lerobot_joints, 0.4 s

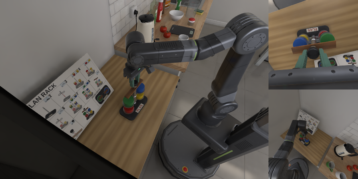R joints -52 25 68 0 87 -138, 416 352 227, 0 -1 -100, -18 98 -1, 32. Torso joints 370. Camera 76 671 757, 45 -42 -78, -67 -74 2
{"j1.pos": -52.1, "j2.pos": 25.4, "j3.pos": 67.7, "j4.pos": -0.2, "j5.pos": 87.1, "j6.pos": -138.4, "grip.pos": 29, "t1.pos": 369.9}

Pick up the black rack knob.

{"j1.pos": -52.2, "j2.pos": 25.6, "j3.pos": 68.5, "j4.pos": -0.2, "j5.pos": 86.1, "j6.pos": -138.3, "grip.pos": 20, "t1.pos": 369.9}
